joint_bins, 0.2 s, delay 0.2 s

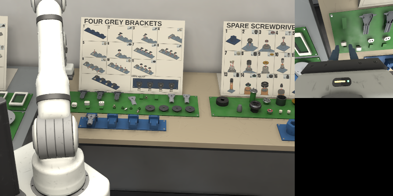R joints -53 39 101 0 40 12, 389 440 50, 1 0 -100, 67 -74 0, 30. Torso joints 480. Base. Camera -545 -913 1024, 62 59 -52, 70 -71 2

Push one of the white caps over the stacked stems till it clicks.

128 130 128 128 126 128 70 128 128 128 128
